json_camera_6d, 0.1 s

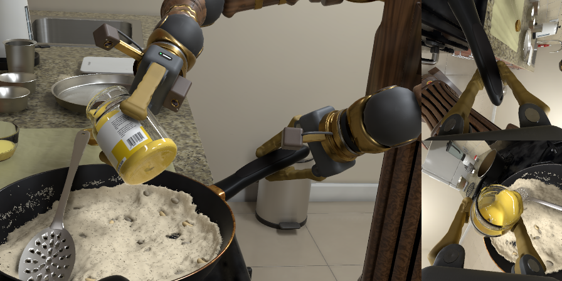R -100 -10 671, -26 64 -73, -38 62 68, 73. L 90 31 849, -63 29 72, -37 -93 5, 18. Camera 415, 7 -93 -36
{"right": {"position": [-0.100, -0.010, 0.671], "rotation": [-0.888, -0.453, -0.082, -0.381, 0.624, 0.682], "gripper": 0.073}, "left": {"position": [0.090, 0.031, 0.849], "rotation": [-0.685, 0.239, -0.688, -0.370, -0.928, 0.046], "gripper": 0.018}}

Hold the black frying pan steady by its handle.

{"right": {"position": [-0.100, -0.013, 0.674], "rotation": [-0.828, -0.526, -0.195, -0.493, 0.516, 0.700], "gripper": 0.064}, "left": {"position": [0.090, 0.032, 0.849], "rotation": [-0.686, 0.236, -0.689, -0.375, -0.925, 0.056], "gripper": 0.000}}
